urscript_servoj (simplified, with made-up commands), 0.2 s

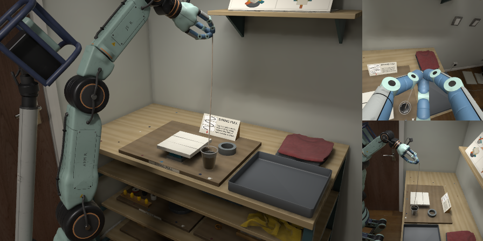R joints 20 -7 42 0 72 111, 500 -139 1355, 80 -33 -50, -49 -84 -23, 1, tips 0 -8 149, 8 4 149, -6 5 148. Torso joints 14. Base. Camera -489 -724 1489, 75 54 -37, 58 -82 -2
servoj([0.3558, -0.1191, 0.7330, 0.0036, 1.2500, 1.9315])
rq_move(254)
set_thumb([0.000, -0.008, 0.149])
set_index([0.008, 0.004, 0.149])
set_middle([-0.006, 0.005, 0.148])
set_torso([0.014])
set_base([0.000, 0.000, 0.0000])

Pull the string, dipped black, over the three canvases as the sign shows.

rq_move(255)
set_thumb([0.000, 0.002, 0.144])
set_index([-0.004, -0.003, 0.143])
set_middle([0.003, -0.002, 0.142])
